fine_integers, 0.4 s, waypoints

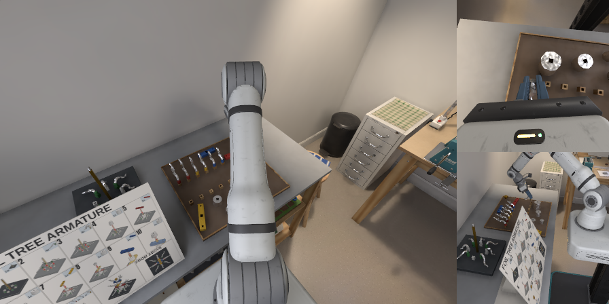R 448 -352 80, -57 -10 -82, -21 98 3, 13. Base. Camera -10 103 781, 57 -39 -72, -57 -82 0
44820,-35182,8035,2774,-25150,529,1299,0,0,0

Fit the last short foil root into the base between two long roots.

51592,-20987,12601,7279,-24331,739,1099,10,0,0
